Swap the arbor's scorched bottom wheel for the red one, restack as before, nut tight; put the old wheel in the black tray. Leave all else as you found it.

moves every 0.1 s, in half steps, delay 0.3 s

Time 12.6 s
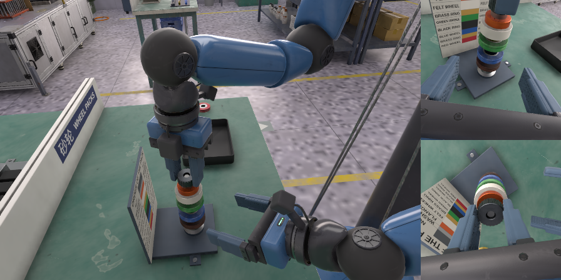C538 R486590337500600501599500484035e548547384 L503603325423535553557500582085e621553309

R500498498500390500500
R500498498498390500500
R500498498498392500500
R500498498500390500500
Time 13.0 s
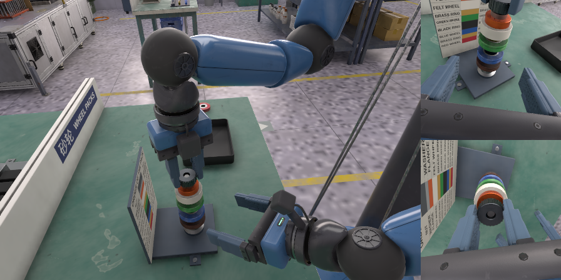C538 R486590337500600501578500563035e548547384 L503603325423535553557500582085e621553309

R500498498500390500500
R500498498500394500500
R500498498500408500500
R500500498500428500510
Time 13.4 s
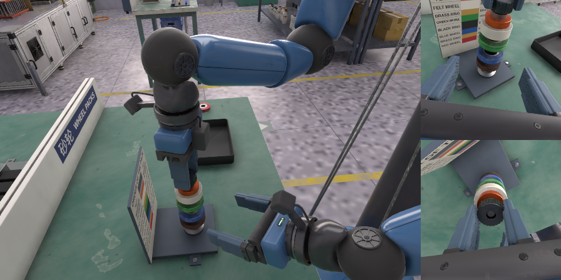C538 R486590337500600500506500600035e548547385 L503603325423535553557500582085e621553309

R500500498500460500500
hold
R500500500500498500500
hold
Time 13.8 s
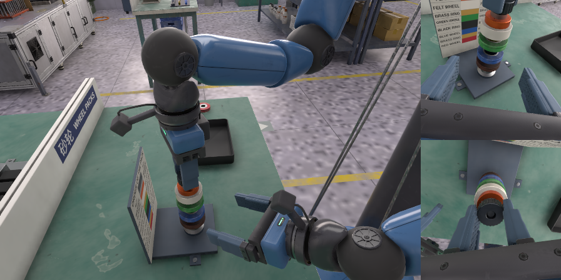C538 R486590337500600500455500589040e548547384 L503603325423535553557500582085e621553309

hold
hold
hold
R502498500500530500500
R502500500500560500500
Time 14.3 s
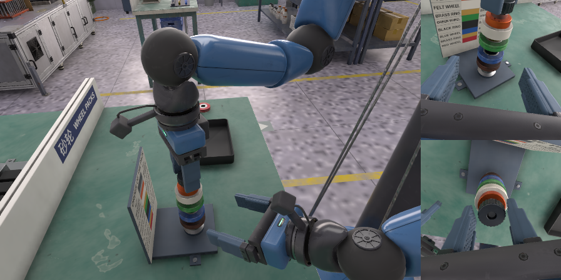C538 R486590337500600500454500589045e548547384 L503603325423535553557500582085e621553309

R500500500500584500500
R500500500500600500500
R500498500500608500500
R500500500500610500500
